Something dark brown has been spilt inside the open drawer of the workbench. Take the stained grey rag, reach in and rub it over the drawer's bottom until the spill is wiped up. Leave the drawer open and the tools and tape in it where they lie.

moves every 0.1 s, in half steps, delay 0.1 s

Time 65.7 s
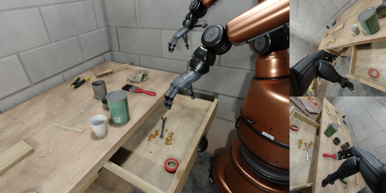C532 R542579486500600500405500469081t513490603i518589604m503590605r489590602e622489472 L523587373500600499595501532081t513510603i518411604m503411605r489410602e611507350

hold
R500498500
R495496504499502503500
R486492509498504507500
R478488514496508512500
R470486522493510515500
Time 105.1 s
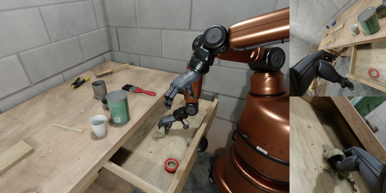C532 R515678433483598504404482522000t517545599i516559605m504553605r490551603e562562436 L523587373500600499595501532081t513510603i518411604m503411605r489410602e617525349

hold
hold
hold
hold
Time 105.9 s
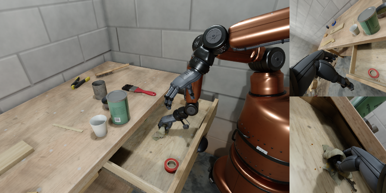C532 R515678433483598504404482522000t517545599i516559605m504553605r490551603e562562436 L523587373500600499595501532081t513510603i518411604m503411605r489410602e617525349

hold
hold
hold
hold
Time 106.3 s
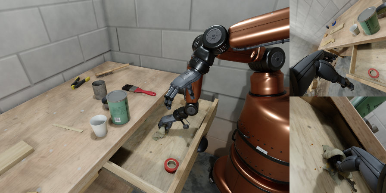C532 R515678433483598504404482522000t517545599i516559605m504553605r490551603e562562436 L523587373500600499595501532081t513510603i518411604m503411605r489410602e617525349

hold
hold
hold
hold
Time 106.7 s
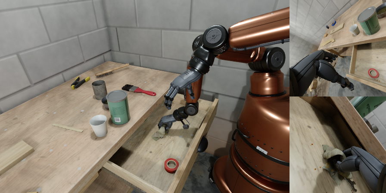C532 R515678433483598504404482522000t517545599i516559605m504553605r490551603e562562436 L523587373500600499595501532081t513510603i518411604m503411605r489410602e617525349

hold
R503482497
R507464489499500498500
R510464462500504494500
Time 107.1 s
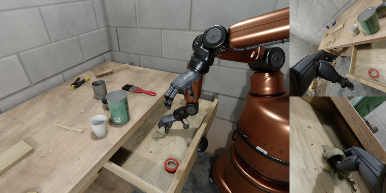C532 R515677433483598504404482522000t517545599i516559605m504553605r490551603e562561436 L523587373500600499595501532081t513510603i518411604m503411605r489410602e617525349

R513476436498506490500
R511490419498508488500
R511504419497508486500
R505518437494508479500
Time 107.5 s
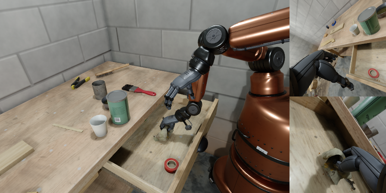C532 R518671421489599503404489526000t517545599i516559605m504553605r490551603e566555427 L523587373500600499595501532081t513510603i518411604m503411605r489410602e617525349

R497528456492508473500
R494532479491506476500
R498530501493502479500
R508520533497500491500
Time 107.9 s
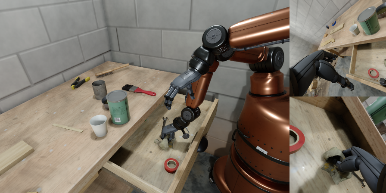C532 R518677410506600498405507531000t517545599i516559605m504553605r490551603e568559418 L523587373500600499595501532081t513510603i518411604m503411605r489410602e616525349

R517506558501498504500
R524502572504498511500
R524504572502498512500
R524504572503498514500
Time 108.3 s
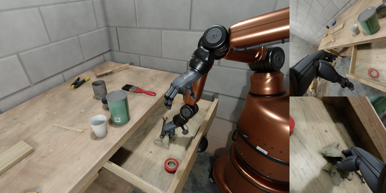C532 R521679421507600498405507530000t517545599i516559605m504553605r490551603e565559428 L523587373500600499595501532081t513510603i518411604m503411605r489410602e617525349

R523502575505498515500
R523504575505500515500
R521504577504500516500e490514561
R521502577504500516500e493516562
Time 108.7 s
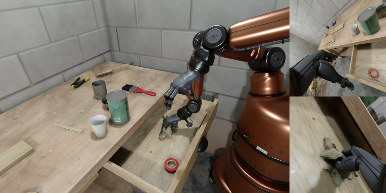C532 R526679436496600502404496529000t517545599i516559605m504553605r490551603e562559440 L523587373500600499595501532081t513510603i518411604m503411605r489410602e617525349

R523502570503502514500
R533498545498504501500
R544496520495508487500
R545496496491510476500
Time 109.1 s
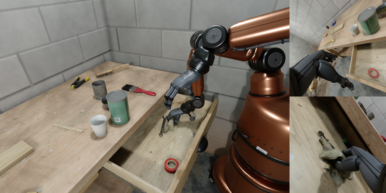C532 R531679450490599503405489530000t517545599i516559605m504553605r490551603e561561451 L523587373500600499595501532081t513510603i518411604m503411605r489410602e617525349

R542494481490510472500
R536496476491510474500
R526498482493508481500
R514500491496504489500
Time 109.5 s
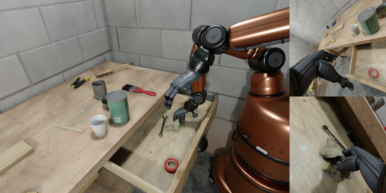C532 R541679447508600496407509537000t517545599i516559605m504553605r490551603e564555451 L523587373500600499595501532081t513510603i518411604m503411605r489410602e617525349

hold
hold
hold
hold
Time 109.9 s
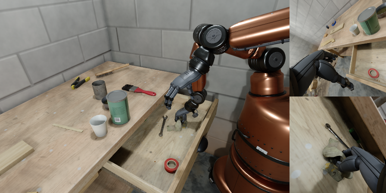C532 R543679446513599494409514538000t517545599i516559605m504553605r490551603e564554450 L523587373500600499595501532081t513510603i518411604m503411605r489410602e617525349

hold
hold
hold
hold
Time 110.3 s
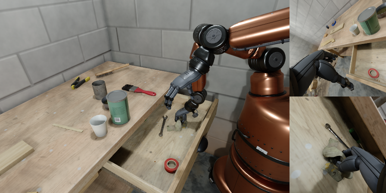C532 R543679446513599495409514538000t517545599i516559605m504553605r490551603e564554450 L523587373500600499595501532081t513510603i518411604m503411605r489410602e617525349

hold
hold
hold
hold
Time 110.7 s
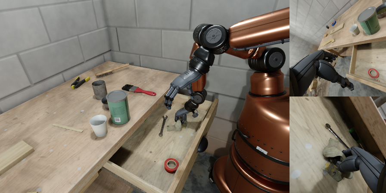C532 R543679446513599495409514538000t517545599i516559605m504553605r490551603e564554450 L523587373500600499595501532081t513510603i518411604m503411605r489410602e617525349

R491496480499494498500
R478494457499490496500
R466496434501484496500
R457498416500480494500
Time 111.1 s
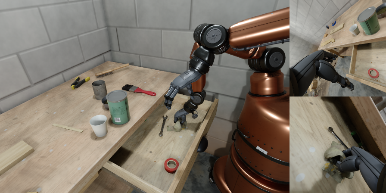C532 R540678442515599495407516535000t517545599i516559605m504553605r490551603e564553447 L523587373500600499595501532081t513510603i518411604m503411605r489410602e617525349

R452500407497478492500
R451500405497476492500
R450500408497476492500
R447502406498478494500
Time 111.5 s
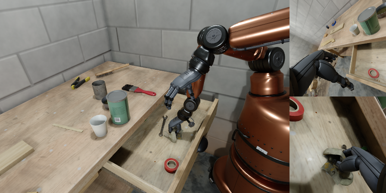C532 R530678422520598496404521519000t517545599i516559605m504553605r490551603e566554430 L523587373500600499595501532081t513510603i518411604m503411605r489410602e617525349

R442502415500478500500
R437502421499478504500
R433504426500478506500
R431502431500480506500
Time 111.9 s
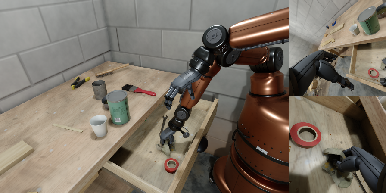C532 R517678403522598500402522502000t518545599i516559605m504553605r490551603e571562410 L523587373500600499595501532081t513510603i518411604m503411605r489410602e617525349

R430500436499482509500
R430502447498484513500
R434502477498492524500t500521485
R440504511497502533500
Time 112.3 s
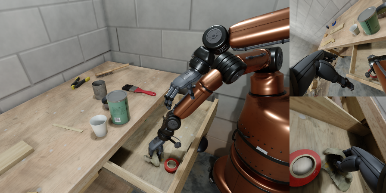C532 R501678389515599502402515487000t518545599i516559605m504553605r490551603e573575401 L523587373500600499595501532081t513510603i518411604m503411605r489410602e617525349

R445506530496508537500
R449506535496510537500
R453504534496510537500
R453504534496508537500
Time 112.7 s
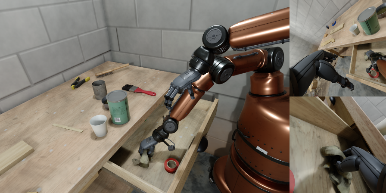C532 R488680394489599500401489491000t518545599i516559605m504553605r490551603e566578412 L523587373500600499595501532081t513510603i518411604m503411605r489410602e617525349

R448506538496510536500
R443506544498512535500
R442506546500512530500
R443504548500512523500
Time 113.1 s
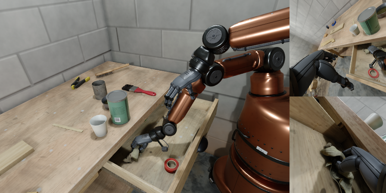C532 R476680402463593500407463499000t518545599i516559605m504553605r490551603e562587420 L523587373500600499595501532081t513510603i518411604m503411605r489410602e617525349

R442504551501514521500
R446504549500514519500
R465504555501518515500
R486504560502522510500
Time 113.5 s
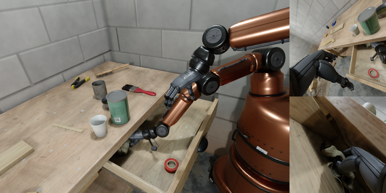C532 R463680412448585505415448507000t518545599i516559605m504553605r490551603e562601425 L523587373500600499595501532081t513510603i518411604m503411605r489410602e617525349

R507506561499526504500
R524508560500526500500
R533508556502524499500
R536508553500522500500t500520486
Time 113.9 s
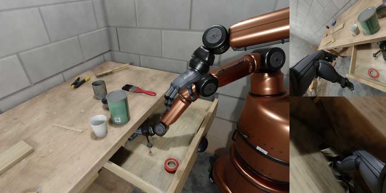C532 R463681426446583515420444522000t518546599i516559605m504553605r490551603e561602427 L523587373500600499595501532081t513510603i518411604m503411605r489410602e617525349

R538506552499522498500
R540504552499522498500
R545502543499518496500
R553500534499514496500
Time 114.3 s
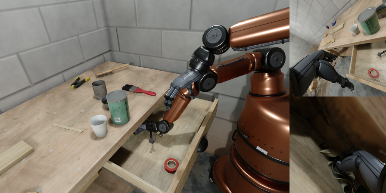C532 R471681437448582523425443534000t518546599i516559605m504553605r490551603e560596429 L523587373500600499595501532081t513510603i518411604m503411605r489410602e617525349

R560500525498510494500
R560502519498508494500
R556506526
R551508541
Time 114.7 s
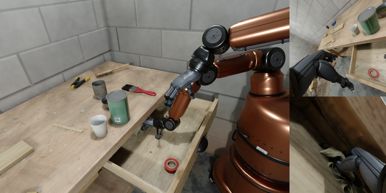C532 R482680444453584526427446541000t518545599i516559605m504553605r490551603e559588429 L523587373500600499595501532081t513510603i518411604m503411605r489410602e617525349

R547508553
R542508557
R540506558
R542506557
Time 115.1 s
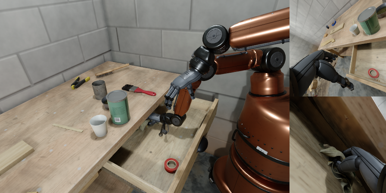C532 R492681454453584526427446541000t518546599i516559605m504553605r490551603e558584433 L523587373500600499595501532081t513510603i518411604m503411605r489410602e617525349

R538506552
R531508544
R521506529e497500522
R510506511
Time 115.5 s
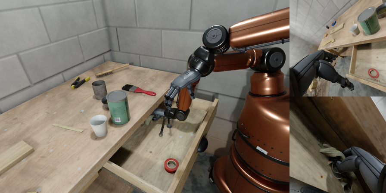C532 R499681465453584527427446541000t518546599i516559605m504553605r490551603e558582438 L523587373500600499595501532081t513510603i518411604m503411605r489410602e617525349

hold
hold
hold
hold
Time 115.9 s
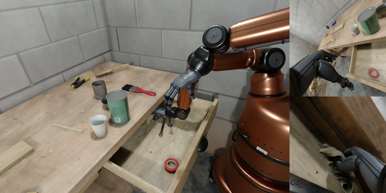C532 R500681466453584527427446541000t518546599i516559605m504553605r490551603e558582440 L523587373500600499595501532081t513510603i518411604m503411605r489410602e617525349

hold
hold
hold
hold
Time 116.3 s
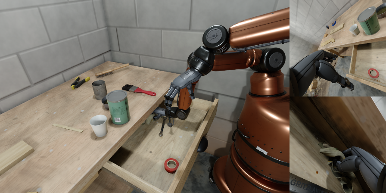C532 R500681466453584527427446541000t518546599i516559605m504553605r490551603e558582440 L523587373500600499595501532081t513510603i518411604m503411605r489410602e617525349

hold
hold
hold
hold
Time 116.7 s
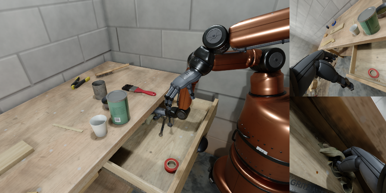C532 R500681466453584527427446541000t518546599i516559605m504553605r490551603e558582440 L523587373500600499595501532081t513510603i518411604m503411605r489410602e617525349

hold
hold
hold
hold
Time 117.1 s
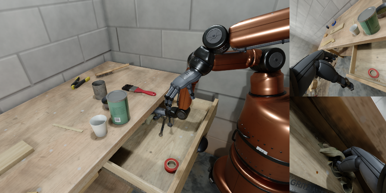C532 R500681466453584527427446541000t518546599i516559605m504553605r490551603e558582440 L523587373500600499595501532081t513510603i518411604m503411605r489410602e617525349

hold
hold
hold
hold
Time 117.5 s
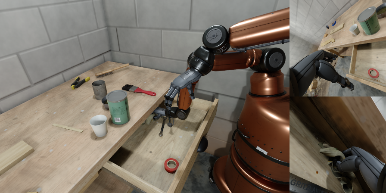C532 R500681466453584527427446541000t518546599i516559605m504553605r490551603e558582440 L523587373500600499595501532081t513510603i518411604m503411605r489410602e617525349

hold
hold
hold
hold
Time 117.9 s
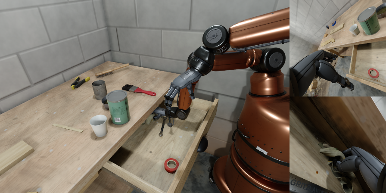C532 R500681466453584527427446541000t518546599i516559605m504553605r490551603e558582440 L523587373500600499595501532081t513510603i518411604m503411605r489410602e617525349

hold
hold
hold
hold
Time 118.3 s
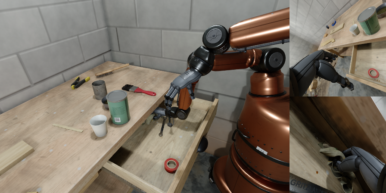C532 R500681466453584527427446541000t518546599i516559605m504553605r490551603e558582440 L523587373500600499595501532081t513510603i518411604m503411605r489410602e617525349

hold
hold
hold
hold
